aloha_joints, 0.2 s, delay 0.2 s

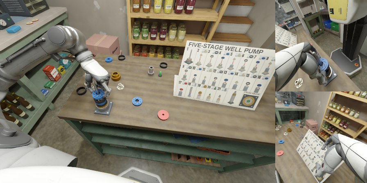R joints 107 96 -83 109 127 -63 10, 563 -338 353, -15 25 -96, 86 50 0, 38, tips 13 14 127, 17 88 129, 7 47 80, -11 43 71. L joints 28 71 -11 131 122 -91 -27, 389 279 112, -28 5 -96, 8 100 3, 31, tips 14 -18 125, 16 -82 124, 7 -49 68, -12 -47 60. Torso joints 677. Base. Camera 128 22 512, 62 18 -76, 28 -96 0
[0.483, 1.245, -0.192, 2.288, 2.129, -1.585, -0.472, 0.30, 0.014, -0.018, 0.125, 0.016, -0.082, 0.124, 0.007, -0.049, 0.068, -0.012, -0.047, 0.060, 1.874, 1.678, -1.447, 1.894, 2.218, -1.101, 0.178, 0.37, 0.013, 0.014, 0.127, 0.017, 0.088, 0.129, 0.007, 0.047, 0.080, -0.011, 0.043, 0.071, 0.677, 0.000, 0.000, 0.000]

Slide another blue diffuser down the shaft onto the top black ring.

[0.469, 1.236, -0.199, 2.277, 2.120, -1.582, -0.489, 0.15, 0.014, -0.028, 0.123, 0.017, -0.073, 0.122, 0.007, -0.048, 0.068, -0.011, -0.047, 0.060, 1.874, 1.678, -1.447, 1.894, 2.218, -1.101, 0.178, 0.37, 0.013, 0.014, 0.127, 0.017, 0.088, 0.129, 0.007, 0.047, 0.080, -0.011, 0.044, 0.070, 0.677, 0.000, 0.000, 0.000]
